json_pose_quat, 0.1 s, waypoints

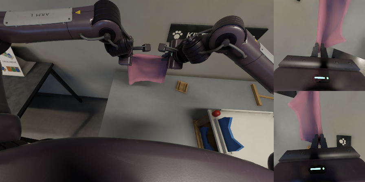R 558 -87 501, 62 30 -73, 77 -1 64, 7. L 560 79 500, 64 -7 -76, -77 1 -64, 8. Base. Camera 125 6 880, 52 5 -85, 10 -100 0
{"right": {"position": [0.558, -0.087, 0.501], "rotation": [0.137, 0.622, 0.690, 0.343], "gripper": 0.007}, "left": {"position": [0.560, 0.079, 0.500], "rotation": [0.218, -0.652, 0.676, -0.266], "gripper": 0.008}, "base": [0.000, 0.000, 0.000]}

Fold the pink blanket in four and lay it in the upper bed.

{"right": {"position": [0.558, -0.085, 0.501], "rotation": [0.139, 0.622, 0.691, 0.342], "gripper": 0.005}, "left": {"position": [0.559, 0.083, 0.500], "rotation": [0.219, -0.653, 0.674, -0.266], "gripper": 0.005}, "base": [-0.003, -0.013, 0.000]}
